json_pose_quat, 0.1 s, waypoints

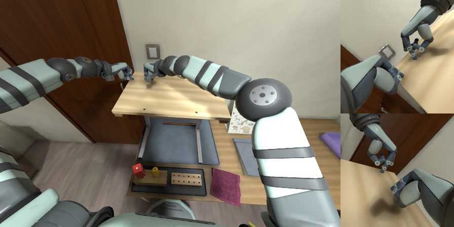R 631 179 516, 19 42 -89, 71 57 41, 0, tips 18 37 67, 15 41 105, 5 37 62, -8 34 56. L 626 251 516, 29 -36 -89, -86 31 -41, 0, tips 17 -37 68, 15 -39 104, 5 -37 62, -8 -34 55. Base. Head 6 48. Camera 133 10 822, 67 6 -74, 10 -100 0
{"right": {"position": [0.631, 0.179, 0.516], "rotation": [0.001, -0.403, -0.885, -0.234], "gripper": 0.000, "thumb": [0.018, 0.037, 0.067], "index": [0.015, 0.041, 0.105], "middle": [0.005, 0.037, 0.062], "ring": [-0.008, 0.034, 0.056]}, "left": {"position": [0.626, 0.251, 0.516], "rotation": [0.023, -0.539, 0.808, -0.236], "gripper": 0.000, "thumb": [0.017, -0.037, 0.068], "index": [0.015, -0.039, 0.104], "middle": [0.005, -0.037, 0.062], "ring": [-0.008, -0.034, 0.055]}, "base": [0.000, 0.000, 0.000], "head": [0.097, 0.835]}

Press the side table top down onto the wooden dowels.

{"right": {"position": [0.631, 0.179, 0.502], "rotation": [0.002, -0.403, -0.886, -0.231], "thumb": [0.017, 0.037, 0.067], "index": [0.015, 0.040, 0.104], "ring": [-0.009, 0.034, 0.056]}, "left": {"position": [0.626, 0.251, 0.505], "rotation": [0.021, -0.539, 0.808, -0.235], "thumb": [0.018, -0.037, 0.067], "index": [0.014, -0.041, 0.104], "middle": [0.005, -0.036, 0.062], "ring": [-0.008, -0.034, 0.056]}}
